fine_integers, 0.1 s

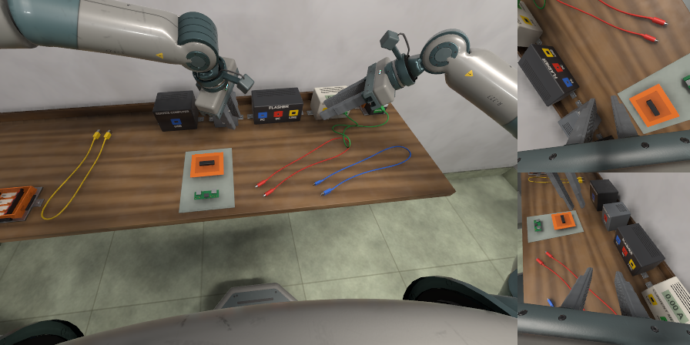R 602 -253 172, 31 61 -73, 89 -45 0, 45. L 611 17 149, 31 -16 -94, -84 41 -35, 30. Base. Camera 127 -9 566, 57 -6 -82, -10 -100 0
60233,-25310,17242,-22221,-13657,-8895,4473,61090,1730,14931,-15422,24793,-4512,3000,0,0,0

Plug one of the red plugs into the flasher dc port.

57411,-20779,16809,-18729,-16869,-7619,4473,61063,1723,14948,-15419,24786,-4535,3000,-16,0,-2
